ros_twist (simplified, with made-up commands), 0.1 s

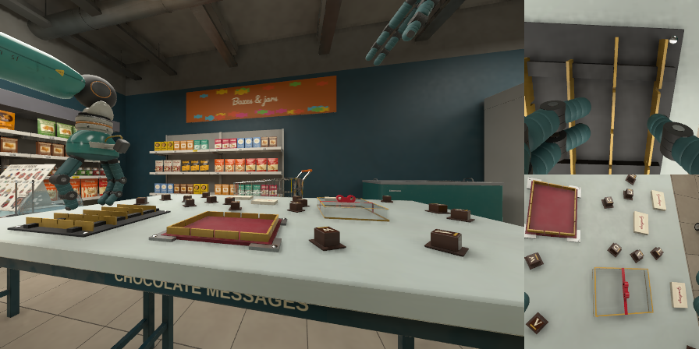R 595 -89 369, 21 58 -79, 93 13 34, 126, tips 0 -75 146, 12 74 147, -12 74 147. L 409 511 55, -1 1 -100, -99 -13 1, 44, tips 0 37 146, 12 -24 147, -12 -24 147. Base. Head 20 0. Camera 177 31 110, 94 35 0, 35 -94 0

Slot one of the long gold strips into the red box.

right_twist: {linear: {x: 0.000, y: 0.000, z: 0.000}, angular: {x: 0.00, y: 0.00, z: 0.00}}
right_gripper: {position: 0.126}
right_thumb: {thumb_x: 0.000, thumb_y: 0.000, thumb_z: 0.000}
right_index: {index_x: 0.000, index_y: 0.000, index_z: 0.000}
right_middle: {middle_x: 0.000, middle_y: 0.000, middle_z: 0.000}
left_twist: {linear: {x: -0.001, y: -0.003, z: -0.003}, angular: {x: 0.00, y: 0.00, z: 0.00}}
left_gripper: {position: 0.029}
left_thumb: {thumb_x: 0.000, thumb_y: -0.040, thumb_z: -0.005}
left_index: {index_x: 0.000, index_y: 0.000, index_z: 0.000}
left_middle: {middle_x: 0.000, middle_y: 0.000, middle_z: 0.000}
cmd_vel: {linear: {x: 0.000, y: 0.000}, angular: {z: 0.00}}
head: {pan: 0.00, tilt: 0.00}
